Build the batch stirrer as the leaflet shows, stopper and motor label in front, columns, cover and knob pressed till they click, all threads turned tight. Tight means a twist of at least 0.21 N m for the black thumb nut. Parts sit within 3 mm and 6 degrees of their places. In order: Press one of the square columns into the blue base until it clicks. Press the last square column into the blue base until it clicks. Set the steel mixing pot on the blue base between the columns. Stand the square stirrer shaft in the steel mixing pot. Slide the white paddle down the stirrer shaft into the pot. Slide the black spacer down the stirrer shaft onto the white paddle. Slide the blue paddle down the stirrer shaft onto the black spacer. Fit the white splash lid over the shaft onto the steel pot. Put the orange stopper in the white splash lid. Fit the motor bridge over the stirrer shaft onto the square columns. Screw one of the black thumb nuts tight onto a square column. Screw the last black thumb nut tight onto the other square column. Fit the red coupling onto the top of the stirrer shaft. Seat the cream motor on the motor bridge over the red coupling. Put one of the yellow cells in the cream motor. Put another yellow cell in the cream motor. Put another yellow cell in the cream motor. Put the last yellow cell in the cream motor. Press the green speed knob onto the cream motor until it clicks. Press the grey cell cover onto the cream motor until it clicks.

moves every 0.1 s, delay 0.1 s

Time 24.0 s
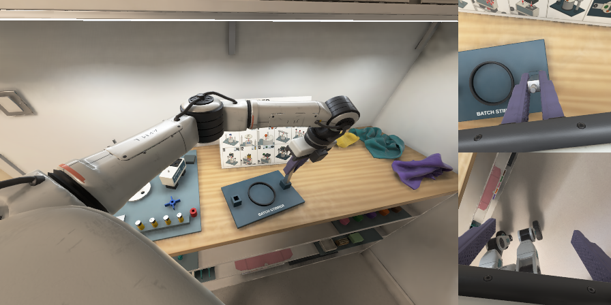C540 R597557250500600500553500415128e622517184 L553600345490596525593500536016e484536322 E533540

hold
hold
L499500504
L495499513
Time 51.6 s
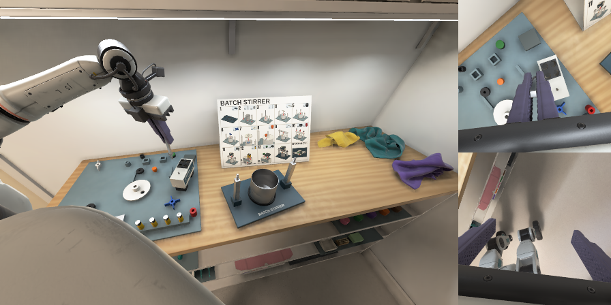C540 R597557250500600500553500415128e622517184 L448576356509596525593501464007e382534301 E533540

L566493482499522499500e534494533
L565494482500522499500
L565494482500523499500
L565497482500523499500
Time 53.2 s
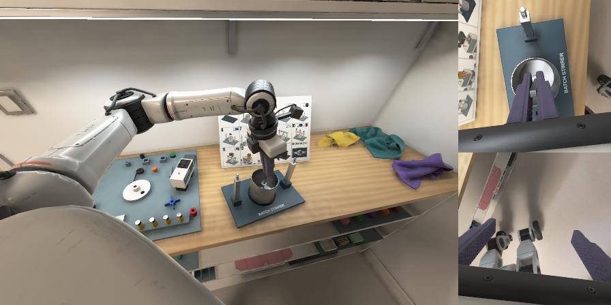C540 R597557250500600500553500415128e622517184 L531592335525596509535500406007e440537333 E533540

L499500500
hold
L499501501
L499503501
L499504500
L499505500
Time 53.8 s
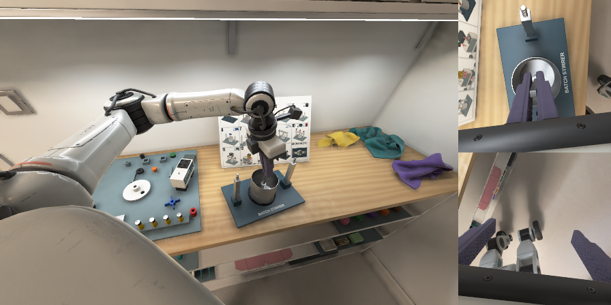C540 R597557250500600500553500415128e622517184 L531593335525596509535500406007e440538332 E533540

L500505500
L500505500
L500505500
L499506500
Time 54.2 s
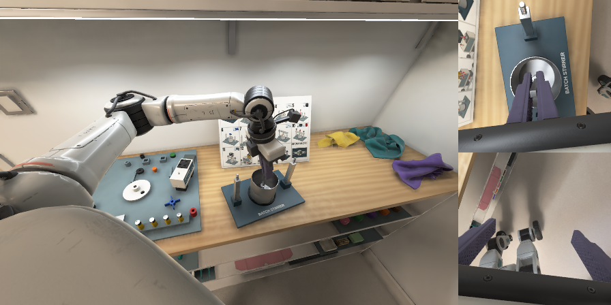C540 R597557250500600500553500415128e622517184 L531595335525596509535500406007e440539332 E533540

L499506500
L499506500
L500505500
L500505500
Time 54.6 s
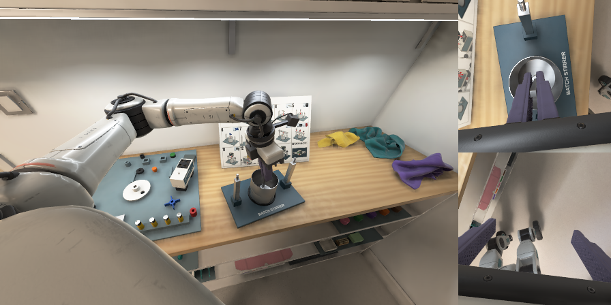C540 R597557250500600500553500415128e622517184 L531598335525596509535500406007e439540332 E533540

L499505500
L499505500
L499504500
hold
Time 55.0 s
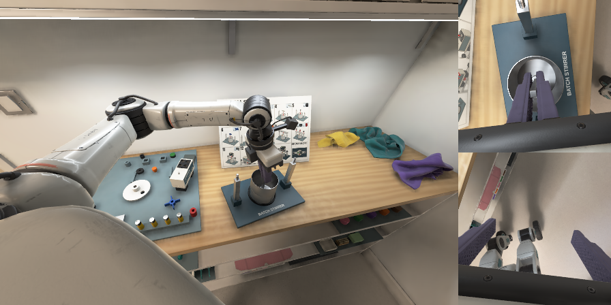C540 R597557250500600500553500415128e622517184 L531600335525596509535500406007e439541332 E533540

hold
L499501500500500500527
hold
hold
hold
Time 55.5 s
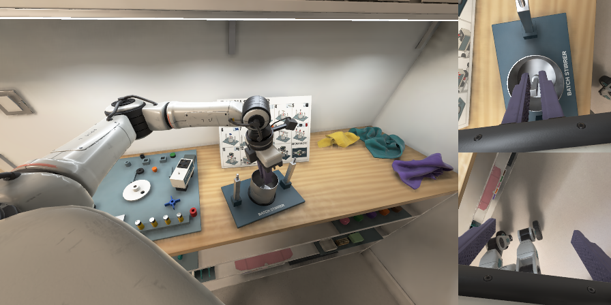C540 R597557250500600500553500415128e622517184 L530600335525596509535500406026e439541332 E533540

L501500500
hold
L500495500
L497484499
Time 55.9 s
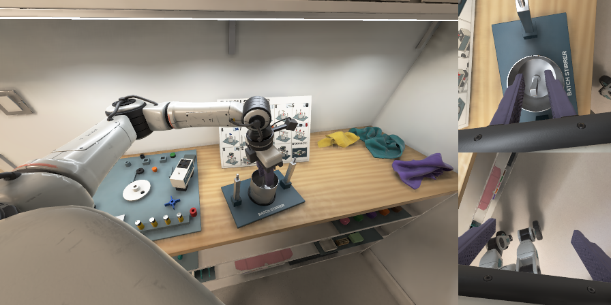C540 R597557250500600500553500415128e622517184 L531600335525596509535500406034e439541332 E533540

L495472498
L494462498
L490460498
L484467499
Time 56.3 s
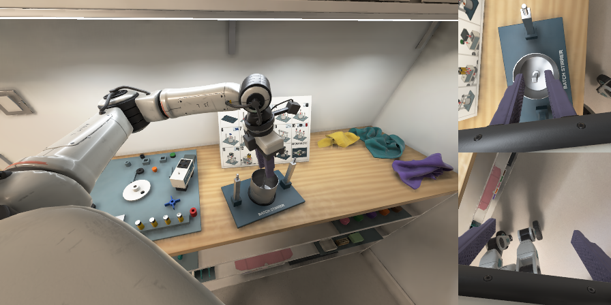C540 R597557250500600500553500415128e622517184 L528587334525596510535500406034e438537332 E533540

L473478503500497500500
L457491508500492501500
L444501511499485501500
L437509513499477501500e447502482
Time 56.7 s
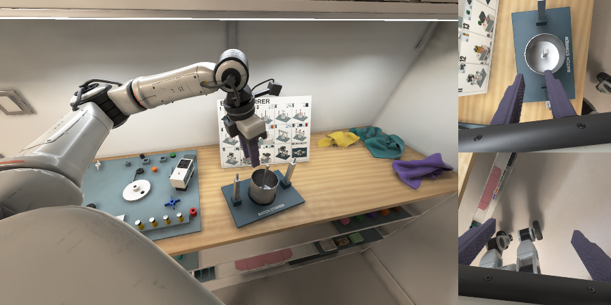C540 R596557250500600500553500415128e622517184 L513579336524596512544500410034e427533331 E533540

L435512515499471502500e448501478
L435515515498469502500
L435516514498469502500
L434515514498469502500
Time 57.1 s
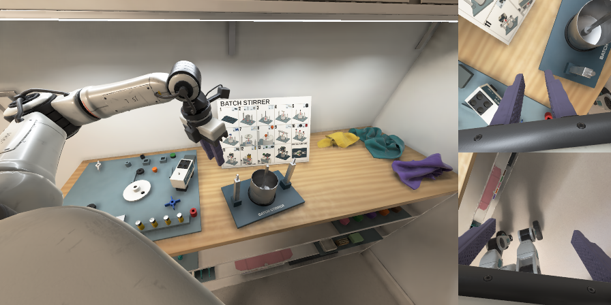C540 R597557250500600500553500415128e622517184 L484585343516597519578500437034e403534321 E533540

L434515514498469501500
L435515514498469501500
L435514514498469501500
L435513514498469501500
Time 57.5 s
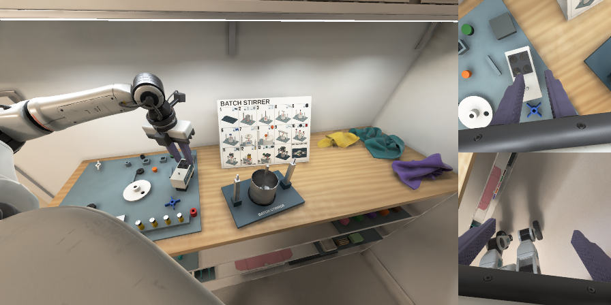C540 R597557250500600500553500415128e622517184 L455592349505598521598499481034e385535305 E533540

L435513514499469501500e480499470
L435513514499469501500e484501475
L435512515498470500500e488500478
L435512515498472500500e491498481
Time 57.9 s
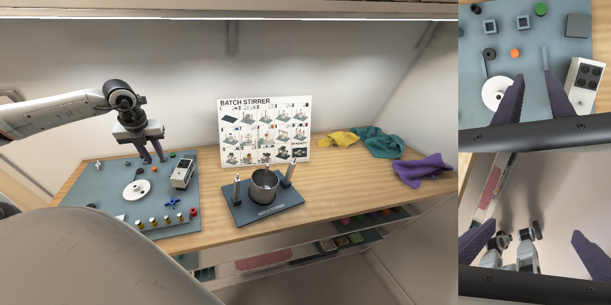C540 R596557250500600500553500415128e622517184 L425597355495598518596499529034e376534291 E533540

L436513515499477500500e493498485
L437512515500486500500e494499486
L437512516501494501500e496499490
L437513516e498499495
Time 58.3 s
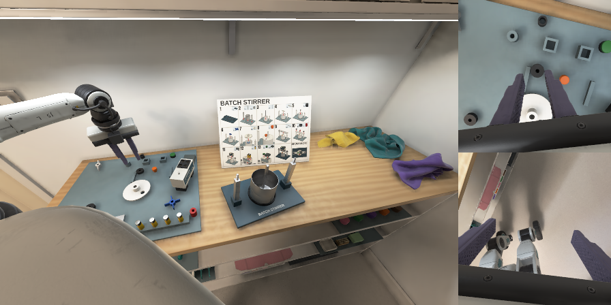C540 R597557250500600500553500415128e622517184 L397603361491599514583499555034e373533284 E533540

L437513516e499500498
L437513516e502501506
L440513515e504502511
L445514513e505504515
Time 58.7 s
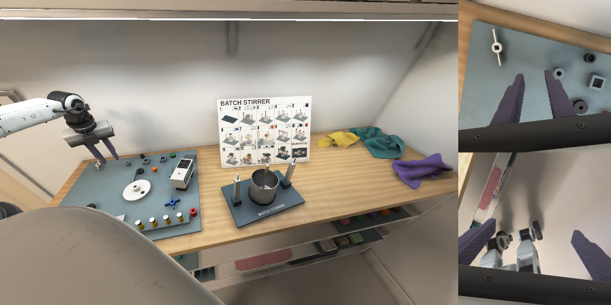C540 R597557250500600500553500415128e622517184 L368609368491599514583500556034e373533283 E533540

L454512512
L467509510
L480506506
L492503504
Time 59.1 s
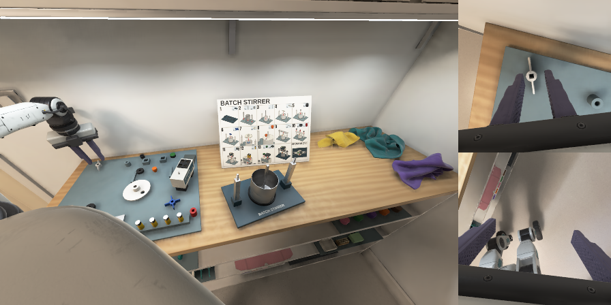C540 R597557250500600500553500415128e622517184 L350613372491599514583499556034e376535290 E533540

hold
L501500501500500500500
hold
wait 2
L500507499
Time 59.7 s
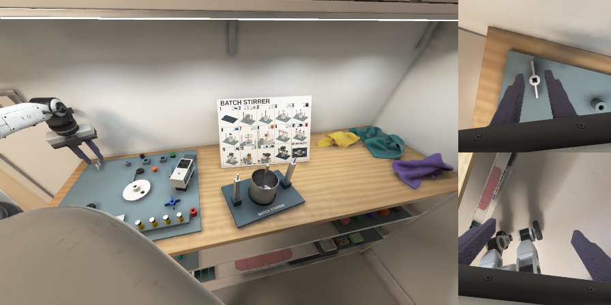C540 R597557250500600500553500415128e622517184 L349614373491598515583500556034e377535292 E533540

L500513498
L500515499
L500514499
L500508500500501501500
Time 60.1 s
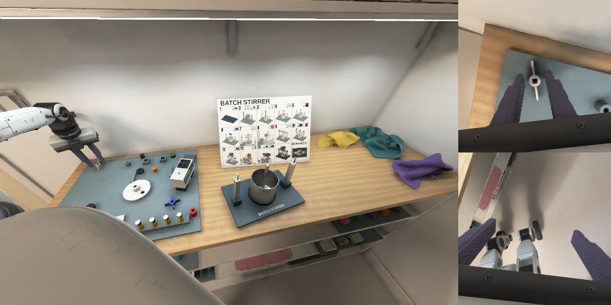C540 R597557250500600500553500415128e622517184 L349618372491598515583500556034e377535292 E533540

hold
L500500500500500500500
L500500500
L500500500500500500466
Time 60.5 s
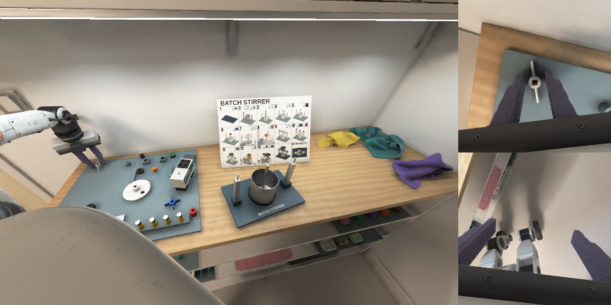C540 R597557250500600500553500415128e622517184 L349620372490598515584500555034e377535293 E533540

hold
L500500500
hold
hold
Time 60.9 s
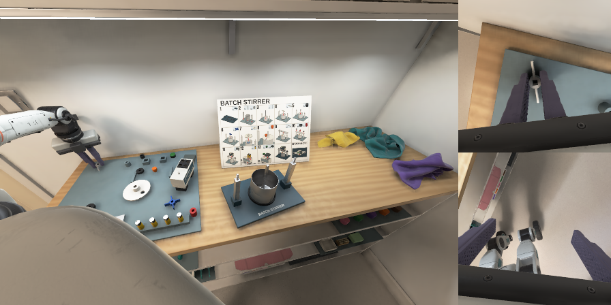C540 R597557250500600500553500415128e622517184 L349620372490598515584500555018e377535293 E533540

hold
L501498500
L503491500
L508483499
L524479495
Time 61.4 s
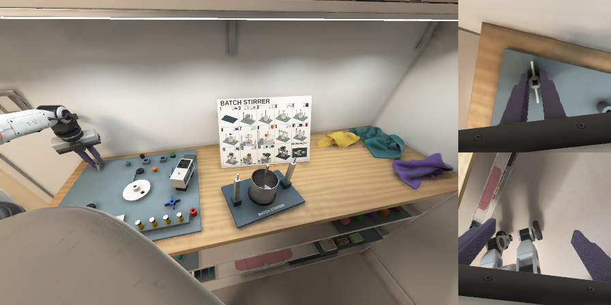C540 R597557250500600500553500415128e622517184 L350619372490598515584500555018e377535292 E533540

L541478492
L554481490499502500500e492499483
L562484489499505499500
L565486489499511499500
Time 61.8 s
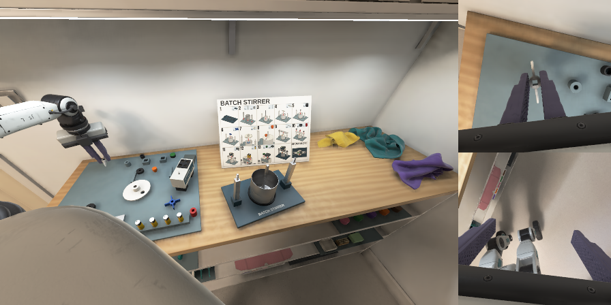C540 R597557250500600500553500415128e622517185 L366610369490598515584501554018e373534285 E533540

L566488488499517499500
L567488488499522499500
L567487488499524499500
L567487488499525499500e504505512
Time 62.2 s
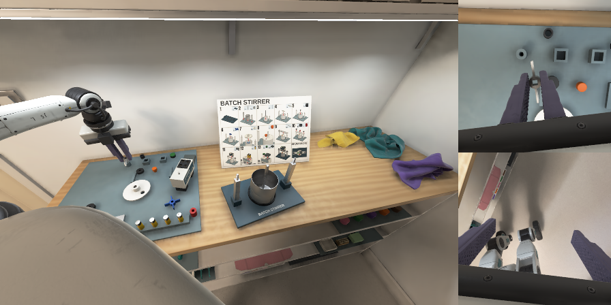C540 R597557250500600500553500415128e622517184 L395604364493598517595501532018e372533283 E533540

L567487488499526499500
L567486489500526499500
L567486488499526499500
L566486487499526500500
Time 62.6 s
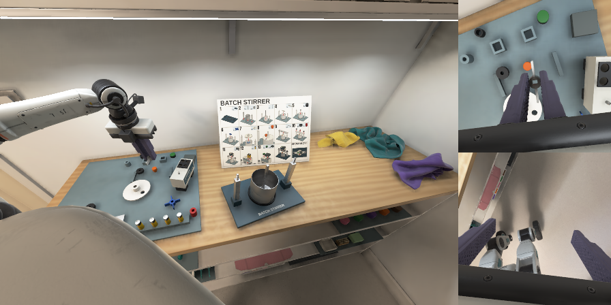C540 R597557250500600500553500415128e622517184 L424597359500598518600501494018e375534290 E533540

L566485488500525500500
L566485488500525499500
L566485488499525499500
L565485488500524499500e537498537
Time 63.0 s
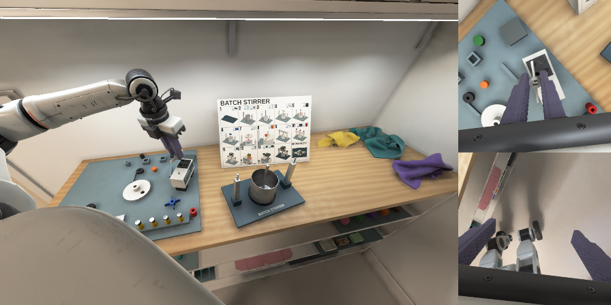C540 R597557250500600500553500415128e622517184 L454590354507598516590501456018e385535305 E533540

Re500499499 L565485488500524499500e541495535
L566486489500525499500e546494533
L566487489500526500500
L566487489500524500500
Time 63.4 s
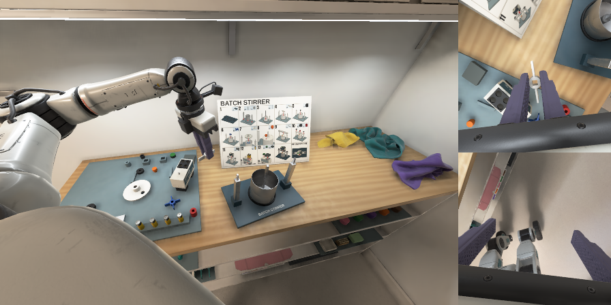C540 R597557250500600500553500415128e622517184 L483584349513598512567500426018e404534321 E533540

L566488489500522499500
L566490488500517499500
L564491488501511499500
L560494488501505499500
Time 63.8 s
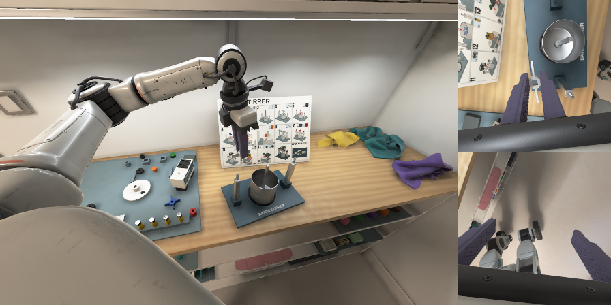C540 R597557250500600500553500415128e622517184 L513579343515599506539500408018e430531331 E533540

L553498488
L538504491
L523508494
L510506497
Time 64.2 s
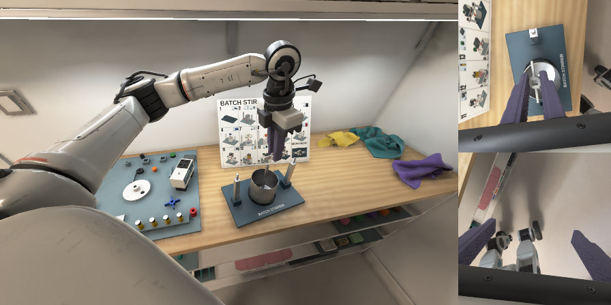C540 R596557250500600500553500415128e621517184 L535578338516599506534501406018e452529332 E533540

hold
L500500500500500499500
hold
L498500500
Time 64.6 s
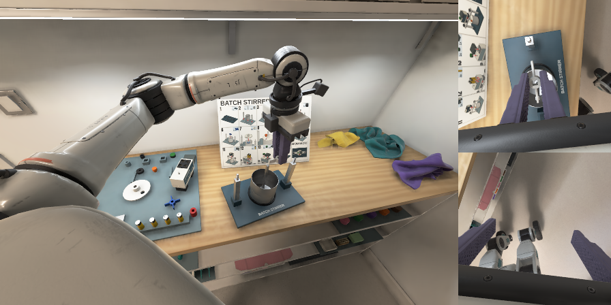C540 R597557250500600500553500415128e622517184 L538579337517598507535500406018e454530332 E533540

L491501498
L484502495
L481502493
L482502494e483497500
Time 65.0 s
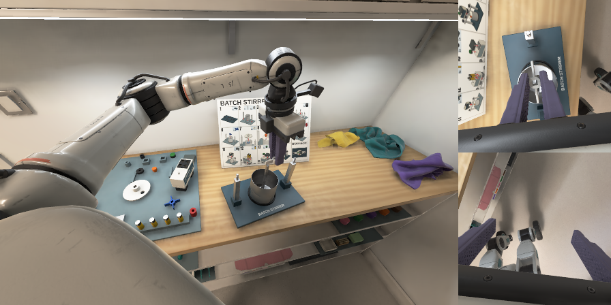C540 R597557250500600500553500415128e622517184 L535580336517598507535500406018e450531332 E533540

L489501497e490497500
hold
hold
hold
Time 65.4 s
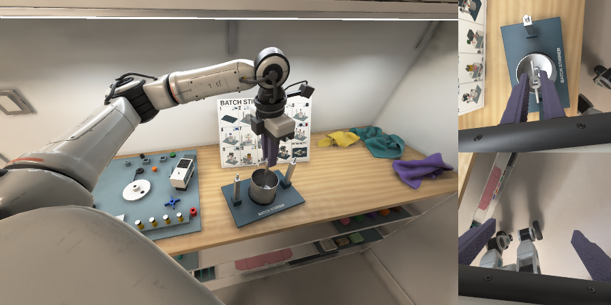C540 R597557250500600500553500415128e622517184 L530580335517598507535500406018e445530333 E533540

hold
L500500499
L500501499
L500502499
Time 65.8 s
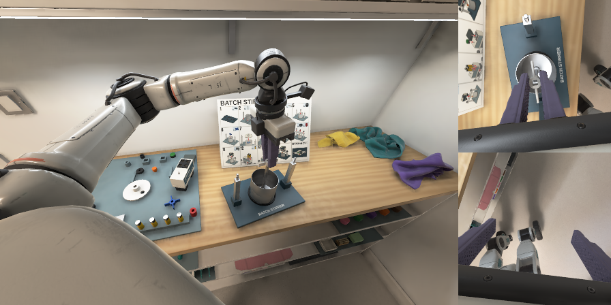C540 R597557250500600500553500415128e622517184 L530580334517598507535500406018e445530333 E533540

L500504500
L500505500
L500505500
L500504500
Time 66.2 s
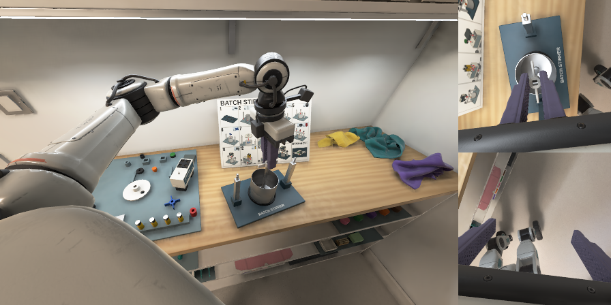C540 R597557250500600500553500415128e622517184 L530582334517598506535500406018e445531333 E533540

L500504500
hold
hold
hold
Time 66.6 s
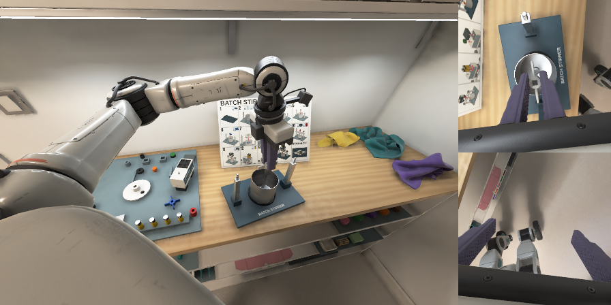C540 R597557250500600500553500415128e622517184 L530583334517598507535500406018e445532333 E533540

L500508500
L500519500
L499530500
L500537501
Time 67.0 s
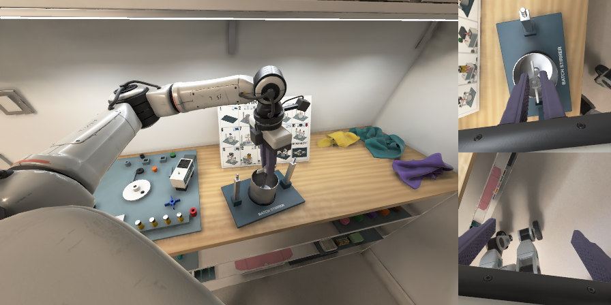C540 R597557250500600500553500415128e622517184 L530589334517598507535500406018e444534333 E533540

L500540501
L500538500500500501500
L499529500
L500520500
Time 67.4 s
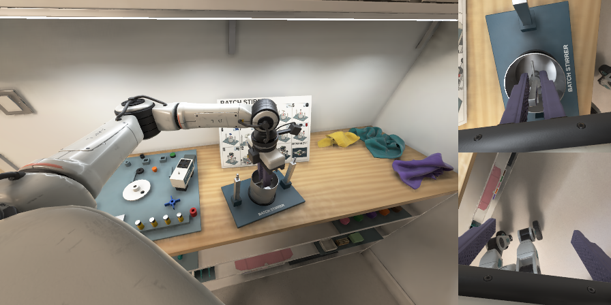C540 R597557250500600500553500415128e622517184 L530606334516599506535500406018e444541332 E533540

L500514500
L500510500
L499505500
hold
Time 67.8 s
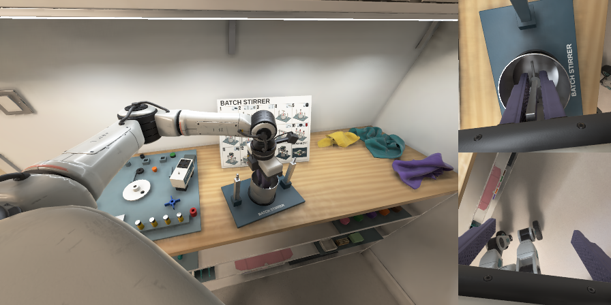C540 R597557250500600500553500415128e622517184 L530611335516598507535500406018e444545332 E533540

hold
L499501500500499500516
hold
hold
hold
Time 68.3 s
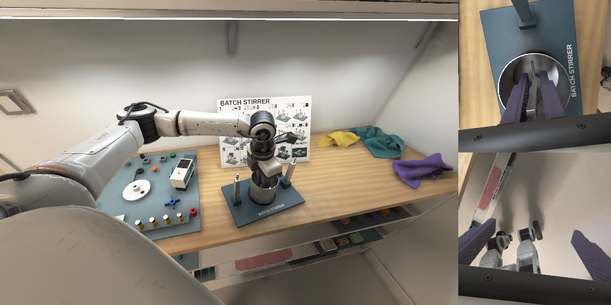C540 R597557250500600500553500415128e622517184 L530611335517598507535500406018e443545332 E533540

hold
hold
L500493500
L499482499
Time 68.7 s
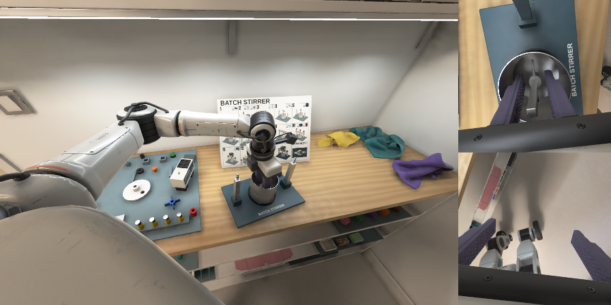C540 R597557250500600500553500415128e622517184 L529612335516598507536500407034e443545332 E533540

L498472499
L496465498
L491467499
L483474501
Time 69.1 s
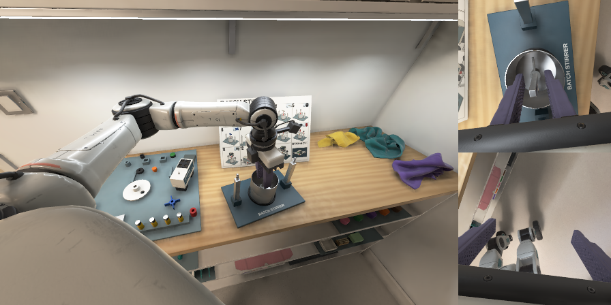C540 R597557250500600500553500415128e622517184 L528600334517598507536501407034e442540333 E533540

L470482504499498500500
L454490509499495501500
L444496514500490501500
L441499518500485500500
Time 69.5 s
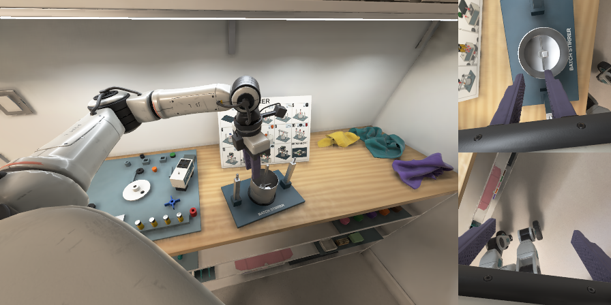C540 R596557250500600500553500415128e621517184 L515592336516598507539500408034e430537331 E533540

L440501522500481500500e448497480
L441501526499479501500e453496478
L443502530499479501500
L444503532500479501500
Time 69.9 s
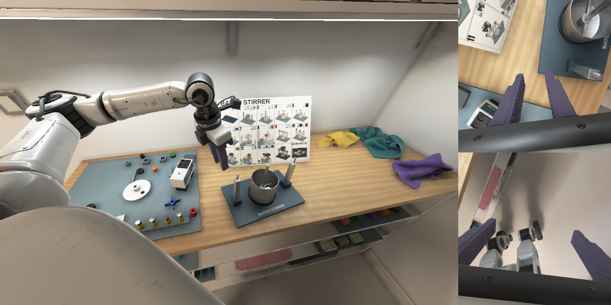C540 R597557250500600500553500415128e622517184 L488592346514598511563500422034e406536322 E533540

L445503533500479500500
L445504533500479500500
L445506533500479501500
L444508531500479501500
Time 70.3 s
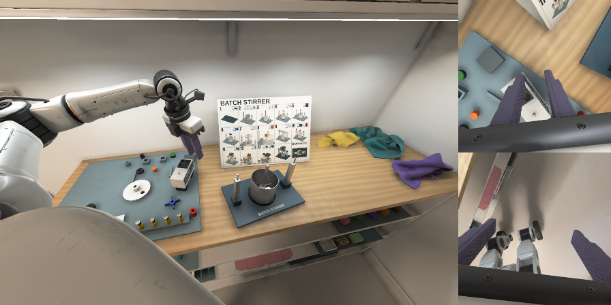C540 R597557250500600500553500415128e622517184 L463593360510598514584499446034e393536312 E533540

L443510529501480501500
L442512527501480500500
L442514524500479500500
L442516521500479501500
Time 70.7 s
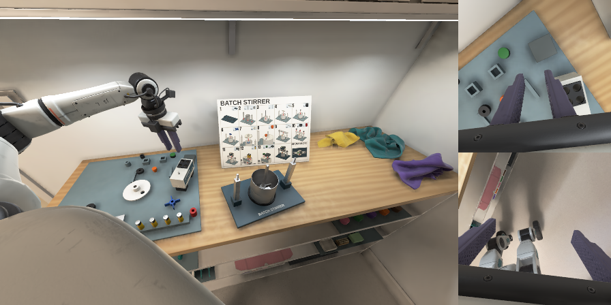C540 R597557250500600500553500415128e622517184 L438598373505598517597499475034e386536305 E533540

L442519519501479501500
L442521518501480501500
L445520516501483500500
L452519515501488500500
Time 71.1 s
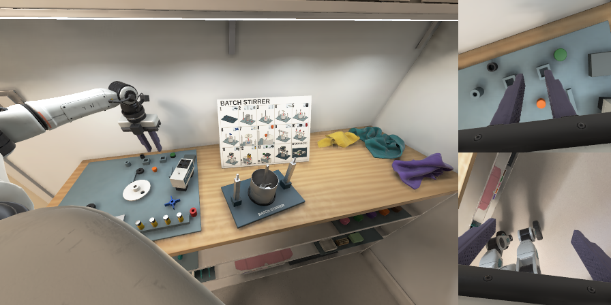C540 R597557250500600500553500415128e622517184 L412606382499599517600500507034e383536301 E533540

L462516512500493501500
L474512509500497501500
L484507506
L494503502
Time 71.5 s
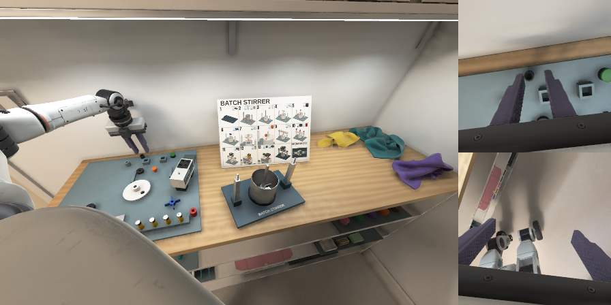C540 R597557250500600500553500415128e622517184 L394613387497599517598500520034e383537302 E533540

hold
hold
hold
L500507500
